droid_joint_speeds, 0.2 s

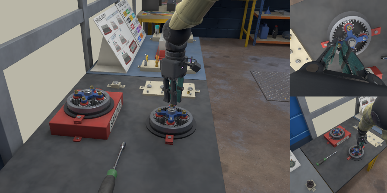R joints 149 -11 -17 117 30 -39 165, 651 -294 84, 0 0 -100, 32 95 0, 15. Torso joints 560. Base. Camera 456 475 509, 32 -82 -47, -93 -36 0

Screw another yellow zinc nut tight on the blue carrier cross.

[0.04, -0.02, -0.01, -0.01, -0.01, -0.05, 0.01, 0.72, -0.001, 0.000, 0.000, 0.00]
